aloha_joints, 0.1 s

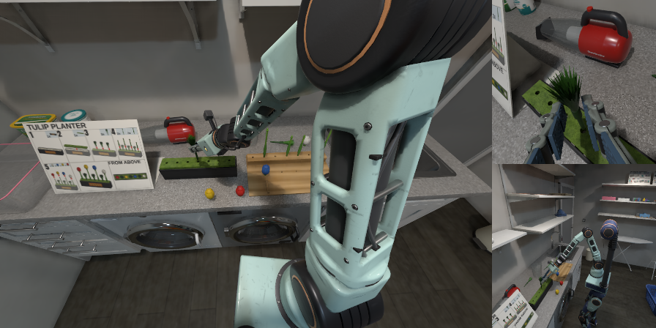R joints -21 19 11 127 120 24 36, 461 380 184, 39 68 -62, 87 -50 0, 24. Torso joints 430. Base. Camera -3 142 652, 64 6 -77, 9 -100 0
[-0.358, 0.326, 0.191, 2.218, 2.102, 0.414, 0.622, 0.17, 0.430, 0.000, 0.000, 0.000]

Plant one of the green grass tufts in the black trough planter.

[-0.376, 0.341, 0.177, 2.226, 2.153, 0.426, 0.570, 0.07, 0.430, 0.000, 0.000, 0.000]
